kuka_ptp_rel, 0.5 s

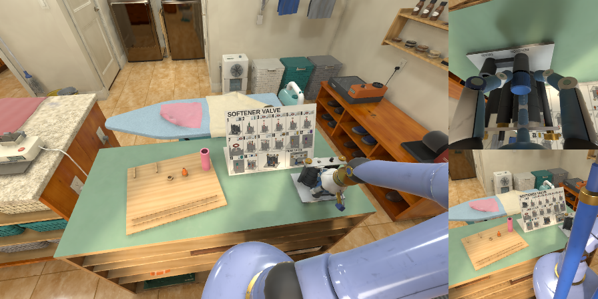R joints 96 40 56 123 -53 21 -54, 402 -304 82, 39 -6 -92, 60 77 20, 42, tips 0 -29 147, 25 15 147, -26 14 146. Torso joints 574. Base. Camera 20 140 749, 69 -9 -72, -13 -99 0

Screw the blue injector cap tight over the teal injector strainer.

PTP_REL {A1 4.04, A2 24.53, A3 16.30, A4 -18.30, A5 3.62, A6 34.11, A7 -59.13}
GRIP(42.2)
